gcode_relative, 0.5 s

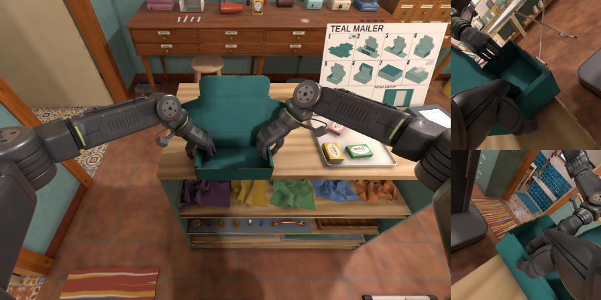R 524 -127 881, 1 -3 -100, -31 95 -3, 3, tips 15 30 104, 18 47 106, 4 43 105, -10 39 102, -23 41 92. L 537 81 852, 0 14 -99, 1 99 14, 31, tips 13 -17 104, 18 -61 106, 3 -61 105, -11 -61 102, -23 -64 92. Base. Head 0 50. Camera 131 0 1375, 64 0 -77, 0 -100 0

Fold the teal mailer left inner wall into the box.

T1 G91 G1 X0.0 Y0.0 Z0.0 A0.0 B0.0 C0.0 S0.0
T2 G91 G1 X-6.0 Y0.5 Z48.8 A-6.2 B0.1 C0.4 S30.8
